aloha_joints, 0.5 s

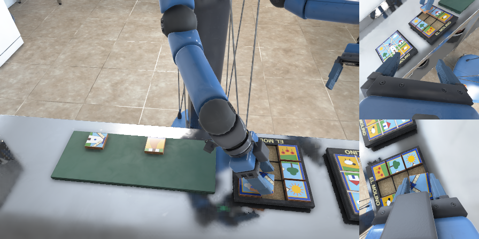R joints 1 17 70 34 -69 -66, 611 -106 67, 33 51 -79, 85 -53 0, 54. L joints 25 -10 113 47 -87 81, 453 212 154, 50 -57 -66, -87 -33 -37, 94. Torso joints 790. Base. Camera 890 -389 642, -67 17 -73, 26 97 -1
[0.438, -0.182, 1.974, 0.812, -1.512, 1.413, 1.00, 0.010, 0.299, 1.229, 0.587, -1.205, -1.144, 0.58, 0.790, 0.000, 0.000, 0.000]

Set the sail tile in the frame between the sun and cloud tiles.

[0.439, -0.182, 1.974, 0.813, -1.512, 1.412, 1.00, -0.027, 0.425, 1.015, 0.639, -1.226, -1.327, 0.50, 0.790, 0.000, 0.000, 0.000]
